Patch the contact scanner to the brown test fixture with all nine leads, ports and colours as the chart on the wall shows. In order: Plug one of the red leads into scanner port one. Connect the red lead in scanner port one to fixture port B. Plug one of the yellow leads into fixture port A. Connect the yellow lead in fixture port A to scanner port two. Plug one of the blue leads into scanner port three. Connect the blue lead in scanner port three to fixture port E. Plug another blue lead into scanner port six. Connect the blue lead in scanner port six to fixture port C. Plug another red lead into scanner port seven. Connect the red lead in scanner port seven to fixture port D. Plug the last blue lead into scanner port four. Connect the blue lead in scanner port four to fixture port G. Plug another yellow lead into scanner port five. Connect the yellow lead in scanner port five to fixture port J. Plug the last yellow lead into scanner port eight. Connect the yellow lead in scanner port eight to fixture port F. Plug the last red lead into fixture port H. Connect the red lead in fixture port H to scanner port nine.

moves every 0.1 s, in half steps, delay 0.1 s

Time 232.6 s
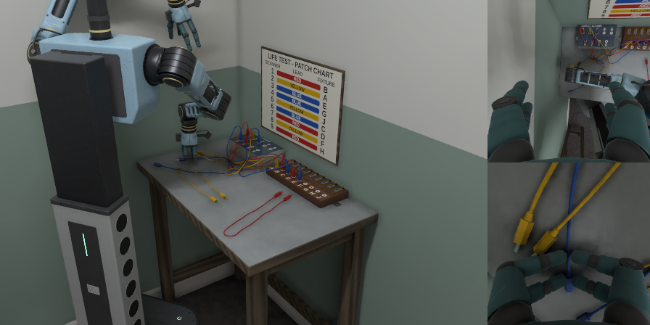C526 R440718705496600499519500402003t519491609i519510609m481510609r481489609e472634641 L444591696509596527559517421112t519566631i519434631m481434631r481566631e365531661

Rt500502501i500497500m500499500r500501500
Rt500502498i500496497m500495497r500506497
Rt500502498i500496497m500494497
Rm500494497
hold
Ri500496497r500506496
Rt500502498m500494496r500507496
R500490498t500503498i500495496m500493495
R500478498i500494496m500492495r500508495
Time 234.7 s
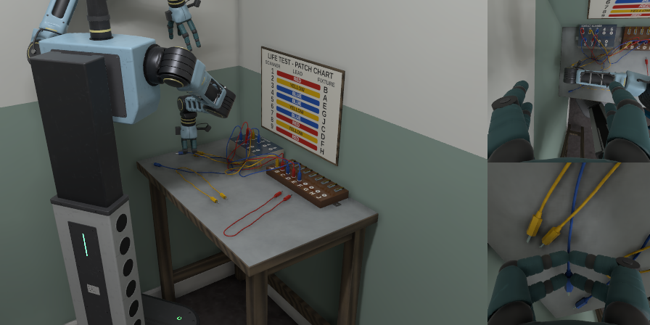C526 R440710705496600499519500402000t519493608i519507608m481509610r481490610e476633640 L444591696509596527559517421112t519566631i519434631m481434631r481566631e365531661

R498534498
R498522498
Rt500501499
hold
hold
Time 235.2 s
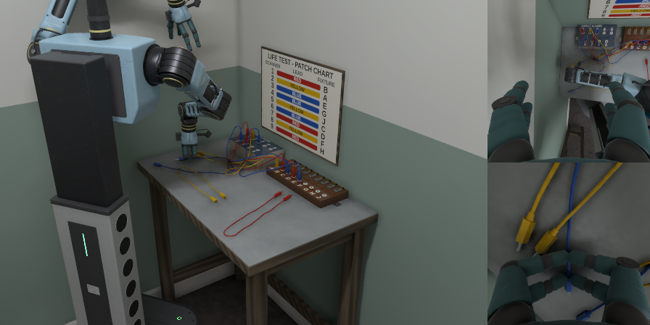C526 R440717705496600499519500402000t519493608i519507608m481509610r481490610e473634641 L444592696509596527559517421112t519566631i519434631m481434631r481566631e365531661

Rt500501500
hold
Rt500499500i500499500m500498498r500502498
Rt500493501i500506501m500504499r500496499
Rt500488501i500514501m500511499r500489499
Rt500485500i500516500m500513499r500487499
Ri500512500
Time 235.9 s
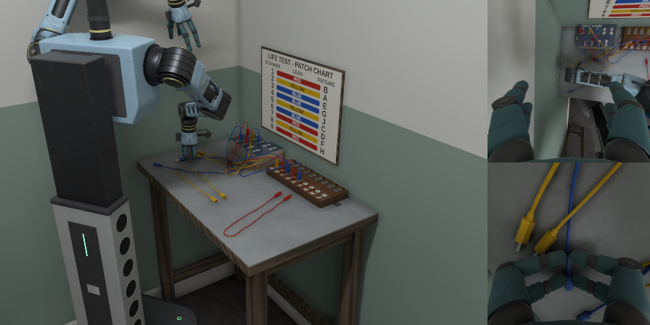C526 R440717705496600499519500402008t519488609i519511609m481513609r481487609e473634640 L444592696509596527559517421112t519566631i519434631m481434631r481566631e365531661

Rt500494500
Rr500498500
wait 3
R500496498
R500492498
R500478498
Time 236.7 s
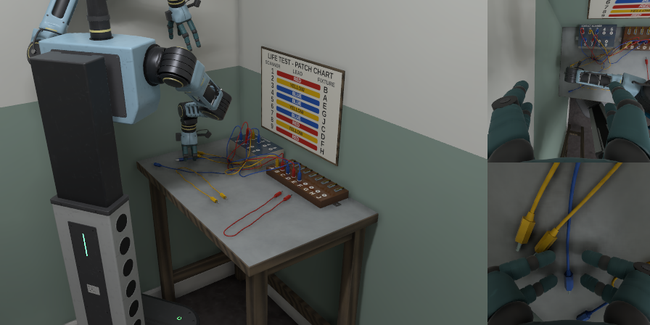C526 R440717705496600499519500402030t519477609i519523609m481523609r481477609e473634640 L444592696509596527559517421112t519566631i519434631m481434631r481566631e365531661

R498462498
R498450498
R500450498
R498458498
R500470498
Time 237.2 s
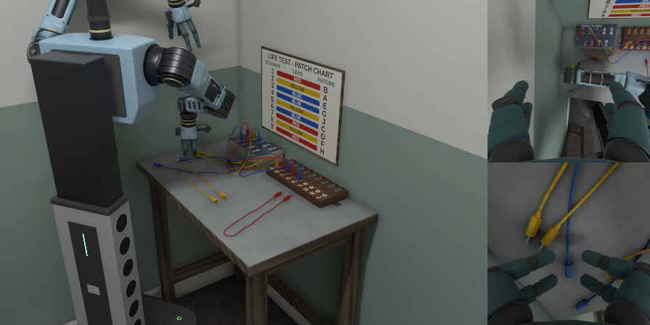C526 R440710705496600500519500402030t519477609i519523609m481523609r481477609e476633640 L444592696509596527559517421112t519566631i519434631m481434631r481566631e365531661

hold
hold
hold
hold
R498520500t500505500i500495500m500495500r500505500
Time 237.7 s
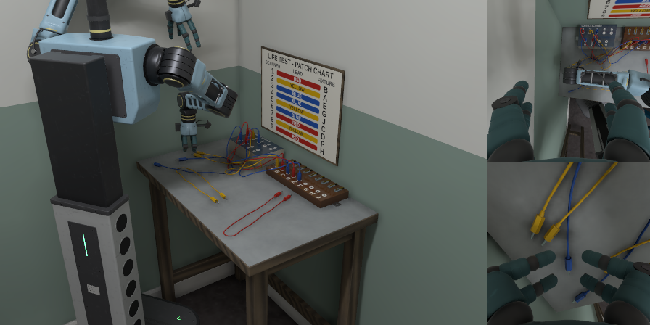C526 R440706705496600499519500402030t519477609i519523609m481523609r481477609e478632640 L444592696509596527559517421112t519566631i519434631m481434631r481566631e365531661

R496542500500498502500
R496556500498498504500t500505500i500495500m500495500r500505500
R496554498t500505500i500495500m500495500r500505500
R498542498500498502500t500505500i500495500m500495500r500505500
R498528498t500505500i500495500m500495500r500505500
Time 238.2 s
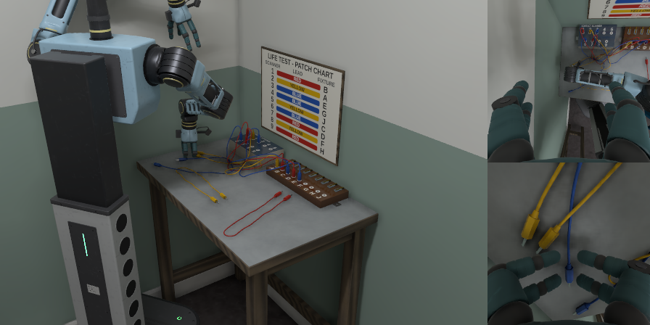C526 R439715705494600498519499402018t519484609i519517609m481517609r481483609e474634641 L444591696509596527559517421112t519566631i519434631m481434631r481566631e365531661

Rt500505500i500495500m500495500r500505500
R498506498t500505500i500495500m500495500r500505500
R500502498t500505500i500495500m500495500r500505500
Rt500505500i500495500m500495500r500505500
Rt500505500i500495500m500501500r500499500
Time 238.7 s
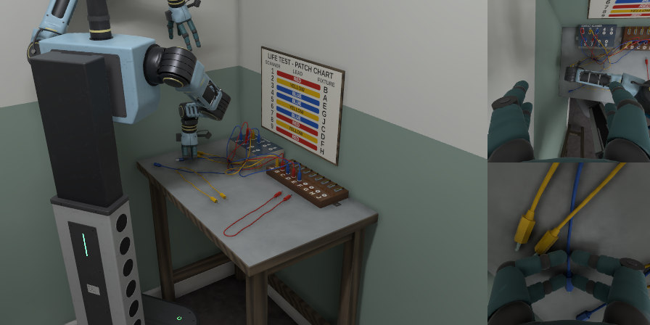C526 R439718705494600498520500402003t519491609i519510609m481511609r481490609e472635641 L444591696509596527559517421112t519566631i519434631m481434631r481566631e365531661

Rt500505500i500495500m500501500r500499500
Rt500505500i500495500
Rt500506499i500494499
hold
Ri500493498
Rt500505496i500494495m500496498r500504498
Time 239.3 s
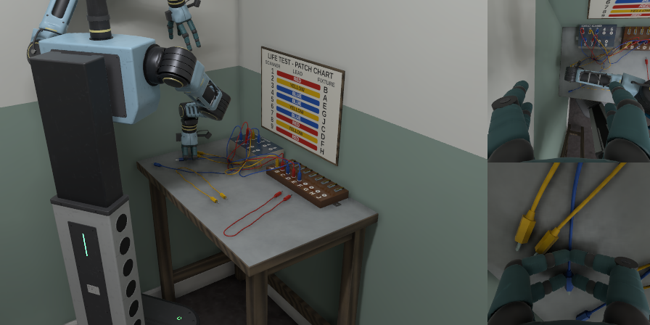C526 R439717705494600499520500402000t519495611i519507611m481511609r481489609e472635641 L444591696509596527559517421112t519566631i519434631m481434631r481566631e365531661

R500500498t500505495i500493494m500495497r500505497
R500492498
R500480498
R498462498t500506495i500492494m500496497r500505497
R498452498m500495497
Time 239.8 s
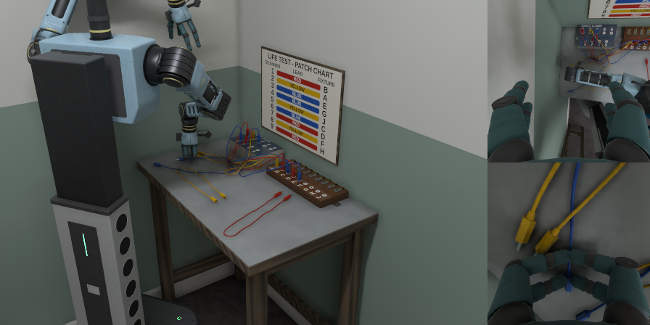C526 R439717705494600498520500402000t519496611i519507611m481510609r481490609e473634640 L444592696509596527559517421112t519566631i519434631m481434631r481566631e365531661

R498460498i500491493m500494496r500506496
Rt500507495i500490493
R498490498t500507494m500493495r500507495
Ri500489492m500492495
Rt500508493i500489491m500492494r500508494
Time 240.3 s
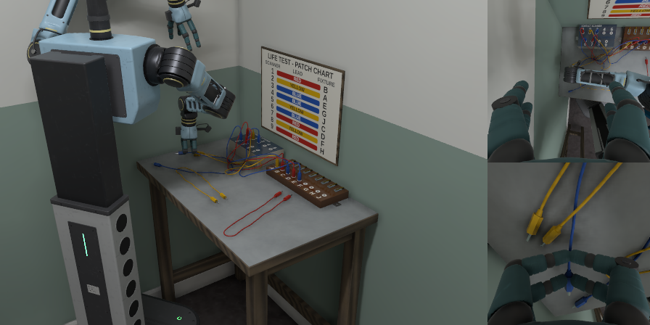C526 R439710705494600499520500402000t519496611i519507611m481510609r481490609e476633640 L444591696509596527559517421112t519566631i519434631m481434631r481566631e365531661

Ri500488491m500491494r500509494
Rt500509493i500487490m500491493r500509493
R498500494m500490493r500510493
R497500488i500486489m500490492r500510492
R495502476500498500500t500510492m500489492r500511492
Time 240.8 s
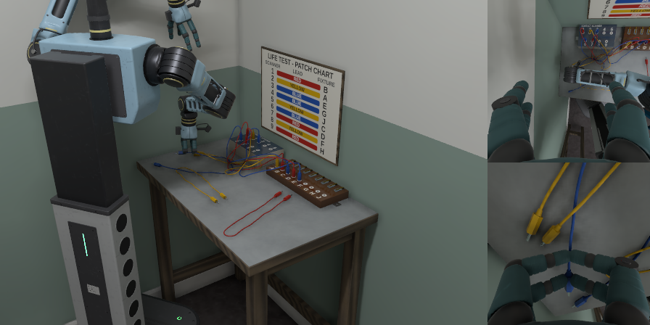C526 R439710705494600498520500402000t519496610i519507611m481510609r481491609e476633640 L444591696509596527559517421112t519566631i519434631m481434631r481566631e365531661

R490504462i500485488m500489491r500511491
R487506447500496500500t500510491i500485487m500488490r500512490
R486508431500494500500t500511491i500484487
R488508417500492502500i500484486m500487490r500513490
R491508406500492502500t500511490m500487489r500513489
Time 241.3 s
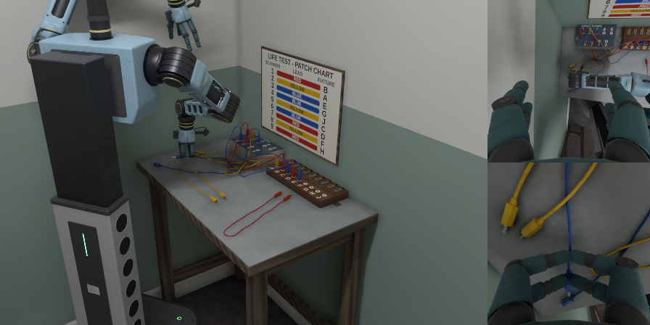C526 R437711695494600499522500403000t519496610i519507610m481510609r481491609e480635636 L444592696509596527559517421112t519566631i519434631m481434631r481566631e365531661

R495506396498490502500t500512490i500483485m500486489r500514489
R502504390498488500500t500512489i500482484m500486488r500514488
R512502387498486500500m500485487r500515487
R522500387498486500500i500482483
R533500392498484500500t500513488i500481482m500484486r500516486
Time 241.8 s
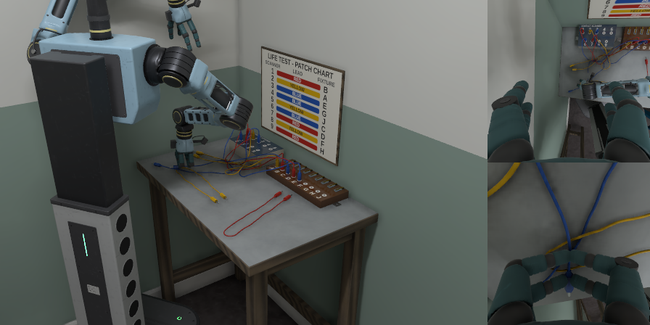C526 R438713675494600499530501405000t519496610i519507610m481510609r481491609e491637623 L444592696509596527559517421112t519566631i519434631m481434631r481566631e365531661

R541498396498484500500
R547496407498484500500i500480481m500483485r500516485
R552494419498486500500t500514487r500517485
R551492433498488500500
R549492445498490498500
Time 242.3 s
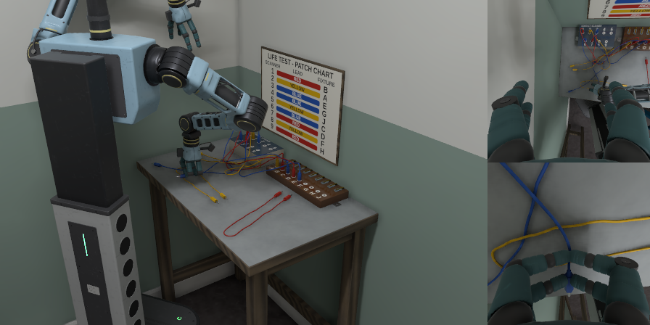C526 R447712656494600498540501408000t519496610i519507610m481509609r481491609e502632609 L444592696509596527559517421112t519566631i519434631m481434631r481566631e365531661

R540492458498492498500
R528494469498494500500
R517496479
R507496490500498500500
hold
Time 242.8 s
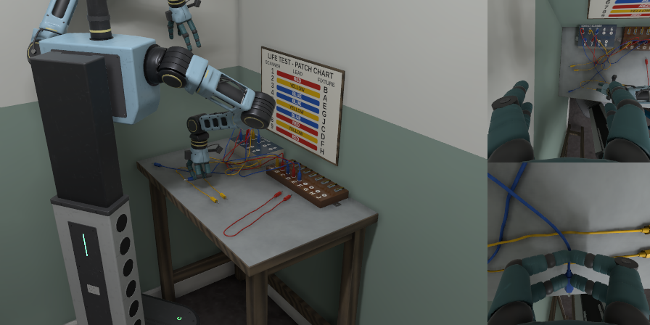C526 R454711649494600497544500410000t519496610i519507610m481509609r481491609e508627601 L444592696509596527559517421112t519566631i519434631m481434631r481566631e365531661

hold
hold
R500490500500498498500
R502476504502498496500
R511446515505498490500
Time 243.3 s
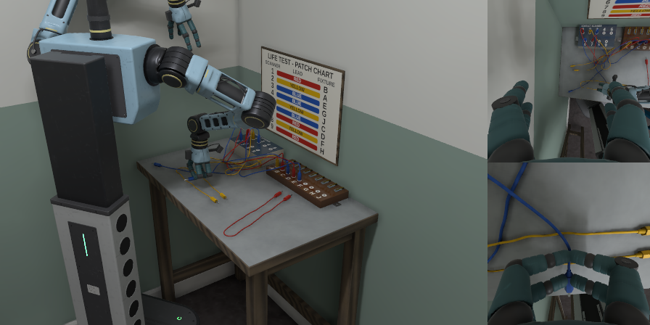C526 R455710648494600497545500411000t519496610i519507610m481509609r481491609e508626600 L444592696509596527559517421112t519566631i519434631m481434631r481566631e365531661

R524418531511498481500
R547400552519500471500
R568392569526502461500
R584396586536504454500
R595404593542504450500
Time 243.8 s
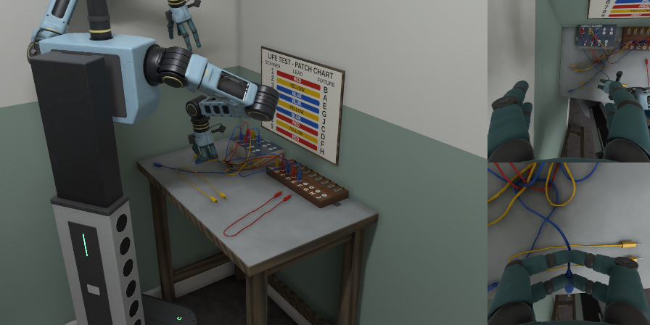C526 R463693657511599508545502411000t519496610i519507610m481509608r481491608e511621602 L444592696509596527559517421112t519566631i519434631m481434631r481566631e365531661

R599414599549500447500
R601424597555498445500
R601434593561492443500
R601442591563488441500
R601454587563482437500
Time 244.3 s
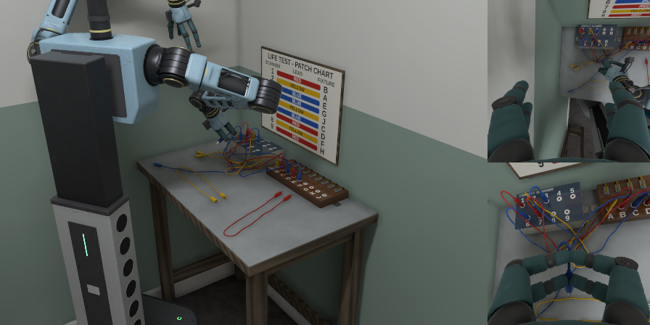C526 R484677678543581541549517415000t519496610i519507610m481509608r481491608e513616603 L444592696509596527559517421112t519566631i519434631m481434631r481566631e365531661

R601466587561480433500
R601480587559476431500e496510502
R601494587554472429500
R599516591546470430500
R595540589539468432500
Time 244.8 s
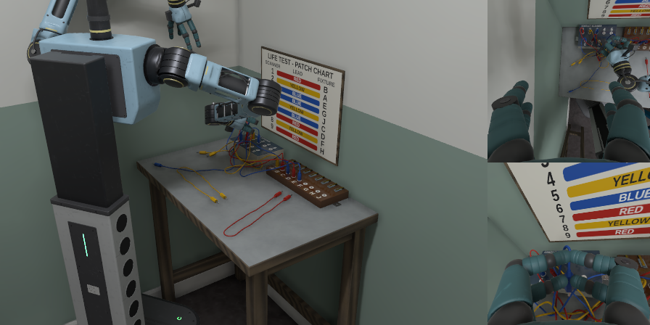C526 R506671697561533572570521432000t519496610i519507610m481509608r481491608e513617602 L444591696509596527559517421112t519566631i519434631m481434631r481566631e365531661

R576566576523468441500
R553584557510470453500
R528578533498478470500
R509558514495484482500
R500532502
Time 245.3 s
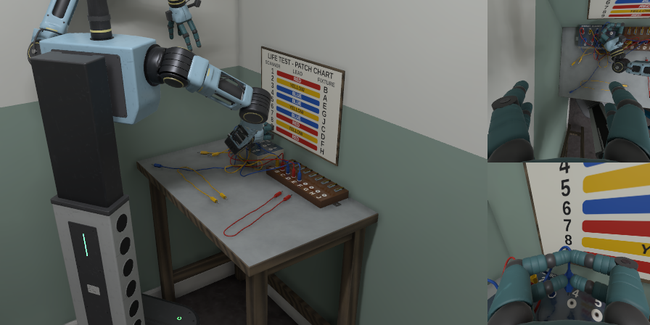C526 R519684710552503585585503448000t519497610i519507610m481509608r481491609e505626611 L444592696509596527559517421112t519566631i519434631m481434631r481566631e365531661

hold
hold
hold
hold
hold
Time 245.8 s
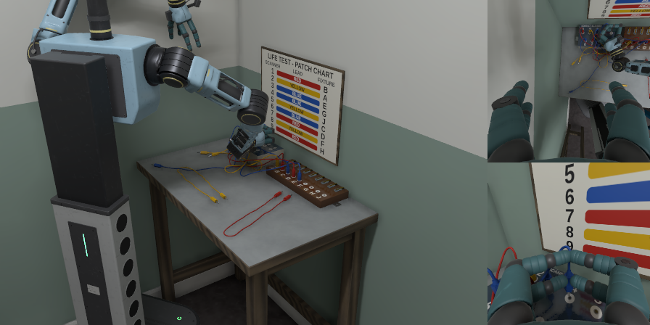C526 R519687710549503587587500450000t519497610i519507610m481509608r481491609e504628613 L444592696509596527559517421112t519566631i519434631m481434631r481566631e365531661

R498500498
R498502496
R498506494
R498508496
R498510498
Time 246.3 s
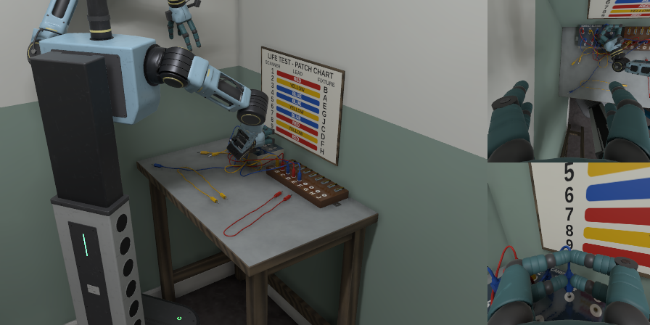C526 R519688710549503587587500450000t519497610i519507610m481509609r481491609e504629612 L444592696509596527559517421112t519566631i519434631m481434631r481566631e365531661

R498512498
R498514498
R498514498r500517484
R498516498
R498518498
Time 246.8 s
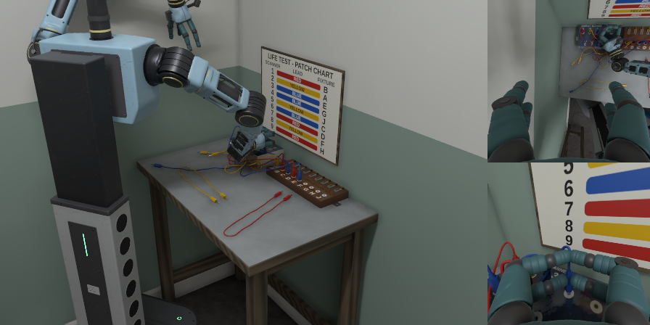C526 R519690710550503587587500450000t519497610i519507610m481509609r481491609e502630613 L444591696509596527559517421112t519566631i519434631m481434631r481566631e365531661

R498518498
R496518496
R498520496
R498522498
hold
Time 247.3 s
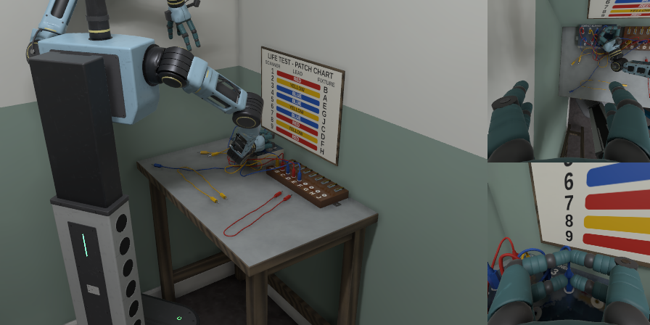C526 R519692710550503587587500450000t519497610i519507610m481509609r481491609e500632614 L443591696509596527559517421112t519566631i519434631m481434631r481566631e365532661

hold
R500500498500500500500
hold
hold
R498500498
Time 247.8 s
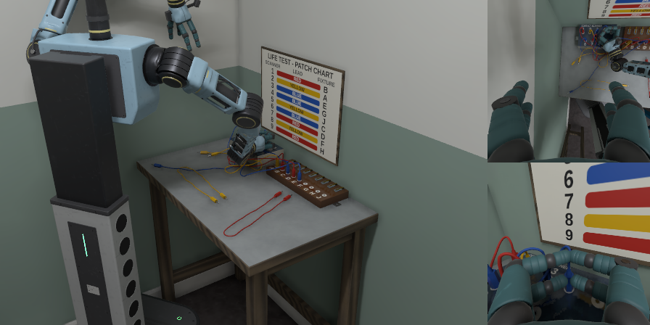C526 R519692710550503587587500450000t519497610i519507610m481509609r481491609e500632615 L444592696509596527559517421112t519566631i519434631m481434631r481566631e365532662

hold
hold
R493498490500500500500t500512489i500482483m500485486r500515486
R487494481500500502500t500502494i500492490m500493492r500507492
R474484457500500504500t500489498i500508497m500507498r500493498
R456470432503500510500t500482499i500516499m500513500r500486500
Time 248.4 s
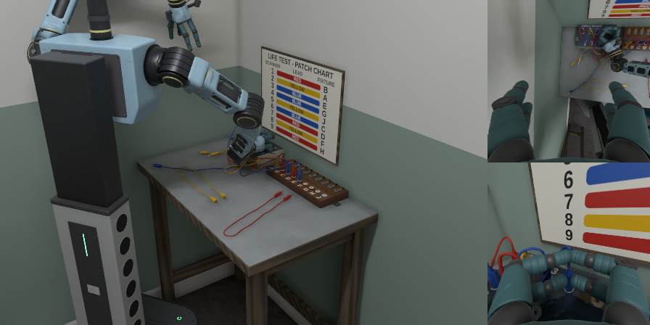C526 R519692710550503587587500450000t519496610i519507610m481509609r481491609e501632614 L444592696509596527559517421112t519566631i519434631m481434631r481566631e365532661

R437444409507504520500t500483501i500517501m500515502
R421422404512508533500m500510502
R402410417515514553500i500505501
R387408436516518573500
R372424458513522591500e513482479
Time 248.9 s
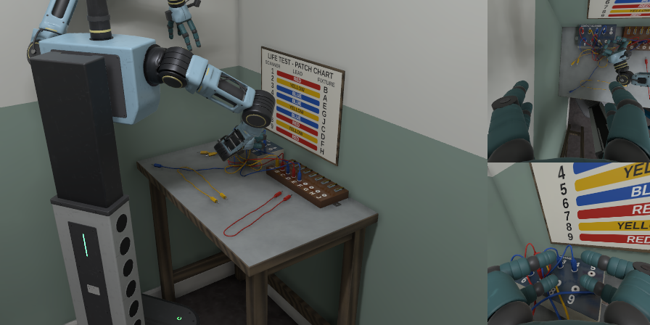C526 R507682694552509585583517448029t519477609i519523609m481522609r481478609e509625601 L444591696509596527559517421112t519566631i519434631m481434631r481566631e365531661

R361446475507524602500
R353472489499524604500
R350496500491526603500
R346516504481526597500
R344530506473524592500
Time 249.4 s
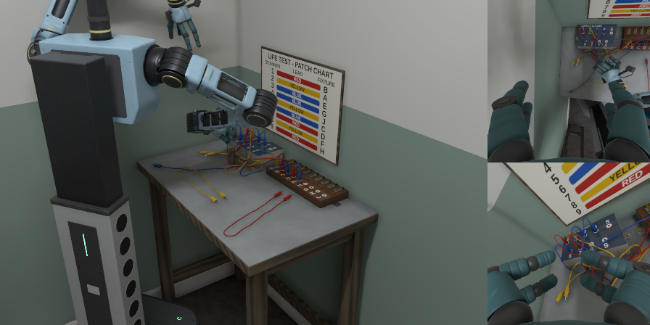C526 R480673688549541577545564437030t519477609i519523609m481523609r481477609e509625601 L444591696509596527559517421112t519566631i519434631m481434631r481566631e365532661

R342540506464524584500
R344546506460524576500
R344554504453524568500
R346558502447524563500
R348562500443524557500
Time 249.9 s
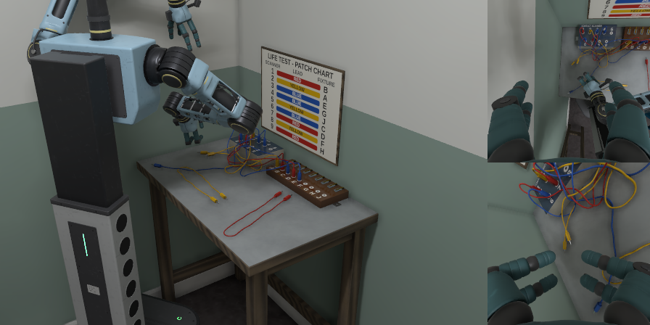C526 R449683689526579555494558419030t519477609i519523609m481523609r481477609e496637614 L444591696509596527559517421112t519566631i519434631m481434631r481566631e365532661

R352566496439524551500
R365574491440524543500
R383576488444524535500
R417566486455520524500
R451550486471514514500
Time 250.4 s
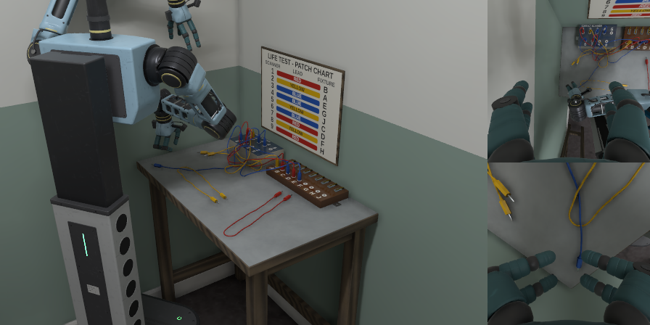C526 R420698688502599515465515407030t519477609i519523609m481523609r481477609e474646626 L444591696509596527559517421112t519566631i519434631m481434631r481566631e365532661

R480528491484508507500
R494514494
hold
hold
hold
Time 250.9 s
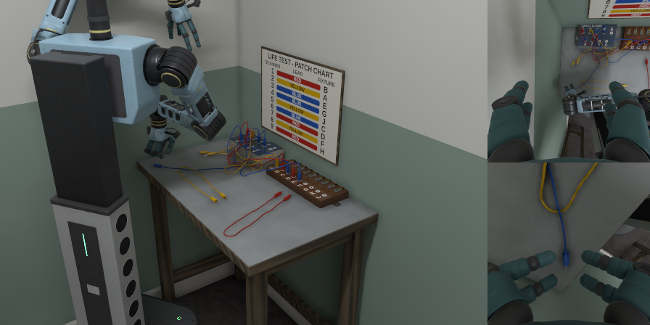C526 R414704686496600501459499409030t519477609i519523609m481523609r481477609e467647628 L444591696509596527559517421112t519566631i519434631m481434631r481566631e365532661

hold
hold
R500500500
R502500500
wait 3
R502524500502498502500t500505500i500495499m500495500r500505500
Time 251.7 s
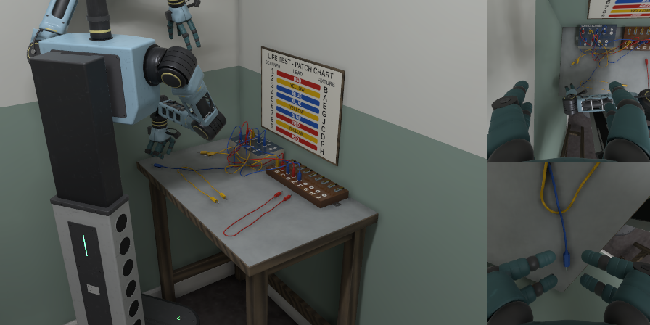C526 R414705686496600501459500409030t519477609i519523609m481523609r481477609e467647628 L444591696509596527559517421112t519566631i519434631m481434631r481566631e365532661

R506550502502496502500
R508566502502494504500t500505500i500495500
R506564502502494504500t500505500i500495500m500495500r500505500
R504550502t500505500i500495500m500495500r500505500
R502534500t500505500i500495500m500495500r500505500
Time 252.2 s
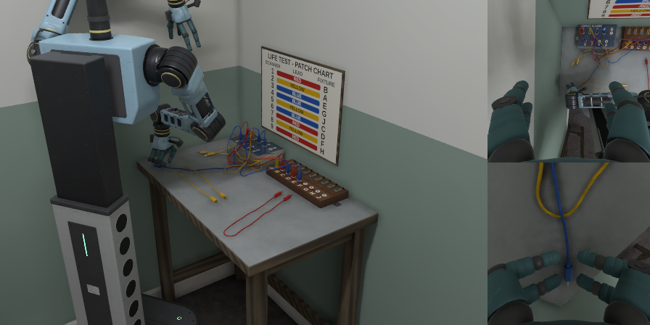C526 R416714687494600502461499408017t519484609i519517609m481517609r481483609e467648627 L444591696509596527559517421112t519566631i519434631m481434631r481566631e365532661

Rt500505500i500495500m500495500r500505500
Rt500505500i500495500m500495500r500505500
R500502498t500505500i500495500m500495500r500505500
Rt500505500i500495500m500495500r500505500
Rt500505500i500495500m500501500r500500501
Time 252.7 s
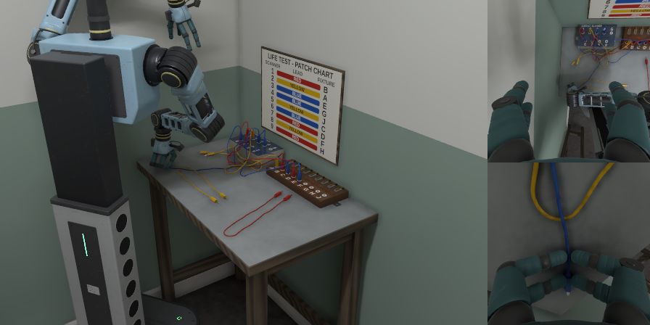C526 R416718687494600502462500408002t519491609i519510609m481510609r481489609e466648627 L444591696509596527559517421112t519566631i519434631m481434631r481566631e365532661

Rt500505500i500495500m500501500r500499500
Rt500505500i500495500
Rt500506499i500494499
hold
Rt500504496i500494495m500495497r500505497
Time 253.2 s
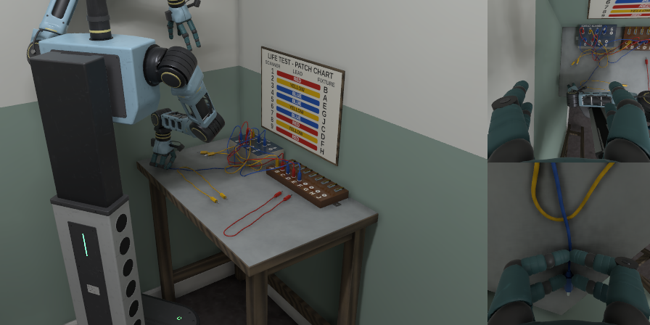C526 R416717687494600502462500408000t519495611i519508611m481511609r481489609e466648627 L444591696509596527559517421112t519566631i519434631m481434631r481566631e365532661

hold
R498500498t500504496i500493495
R498490498t500505496i500493495r500505498
R498478498i500492495m500495497r500505497
R500462500t500506496i500492494m500494497r500506497
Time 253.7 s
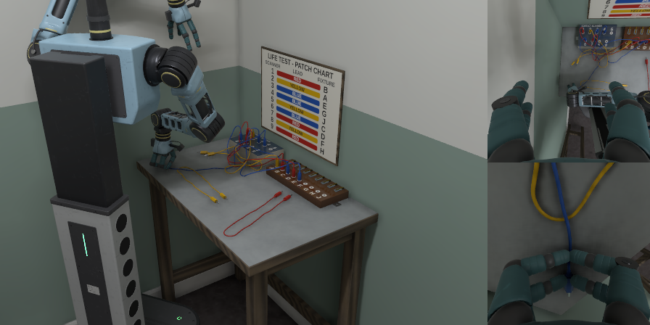C526 R416717687494600502462500408000t519495610i519507610m481510609r481490609e466648627 L444592696509596527559517421112t519566631i519434631m481434631r481566631e365532661

R500454500t500506495i500491494m500494496r500506496
R500462500i500490493m500493495r500507495
Rt500507495
R498490498t500507494i500489492m500492494r500508494
Ri500489491m500491494r500509494
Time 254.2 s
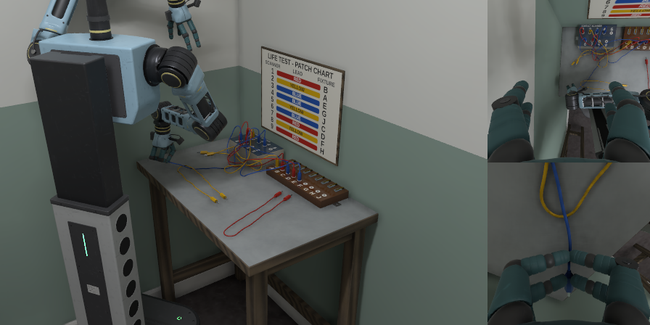C526 R416710687494600503462500408000t519495610i519507610m481510609r481490609e468647627 L444591696509596527559517421112t519566631i519434631m481434631r481566631e365532661

Rt500508494i500488491
Rm500490493r500510493
Rt500509493i500487490m500490492r500510492
R500498498i500487489m500489491r500511491
R507496490500496498500t500509492i500486488
R517494479498490494500t500510492m500488491r500512491
R534490462497482488500i500485488m500487490r500512490
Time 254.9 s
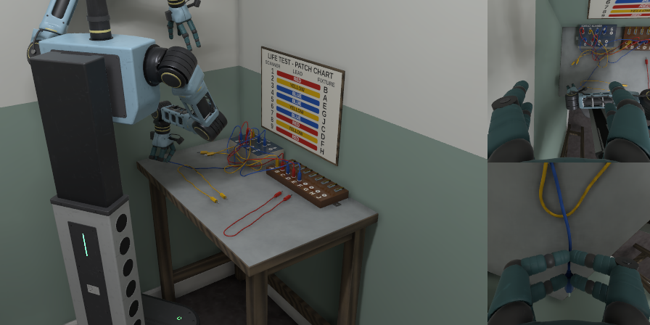C526 R416710687494600502462500407000t519495610i519507610m481510609r481491609e468647627 L444592696509596527559517421112t519566631i519434631m481434631r481566631e365532661

R549488445495476484500t500510491i500485487r500513489
R567482431493466478500i500484486m500487489
R580478420493458472500t500511490m500486488r500514488
R596474413492446468500i500483485
R608472410494438464500m500485487r500515487
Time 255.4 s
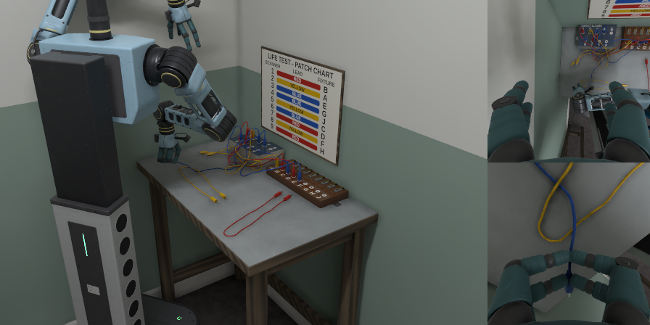C526 R426707676505600500479501402000t519496610i519507610m481509609r481491609e478646623 L444592696509596527559517421112t519566631i519434631m481434631r481566631e365532661

R618470412498430460500t500512490i500482484
R624468416502426456500t500512489m500484486r500516486e591450443
R628464419508428454500i500482483
R630462423512432451500t500513488i500481482m500483485r500516485
R630460425518440451500r500517485
